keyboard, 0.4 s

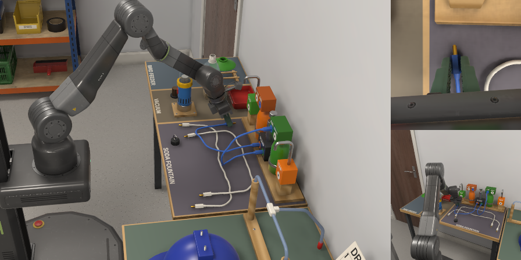R 167 1191 1659, 37 92 11, 27 0 -96, 13. Base. Camera 1209, 2 60 80, 100 -3 0

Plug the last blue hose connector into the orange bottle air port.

> d14 r55 s28 i4 e1 l2 x13
